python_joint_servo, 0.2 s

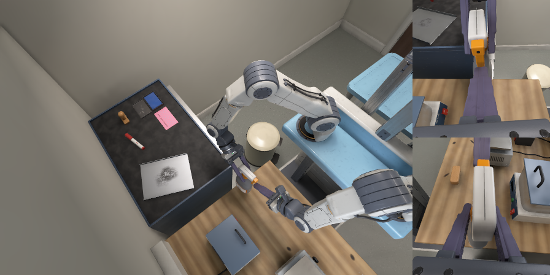R joints 33 42 117 45 63 19, 597 -211 222, -1 76 -65, 100 2 0, 32. L joints -25 40 130 114 50 11, 592 -152 225, 8 -82 -57, -100 -9 0, 0. Torso joints 868. Camera 846 -10 1213, -20 -41 -89, -80 59 -9
right.servo_j([0.584, 0.729, 2.045, 0.782, 1.105, 0.336])
right.gripper.move(0.032)
left.servo_j([-0.443, 0.702, 2.268, 1.992, 0.881, 0.189])
left.gripper.move(0.000)
torso.move(0.868)

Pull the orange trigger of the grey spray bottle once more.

right.servo_j([0.586, 0.727, 2.044, 0.780, 1.108, 0.338])
right.gripper.move(0.000)
left.servo_j([-0.465, 0.709, 2.249, 2.006, 0.874, 0.202])
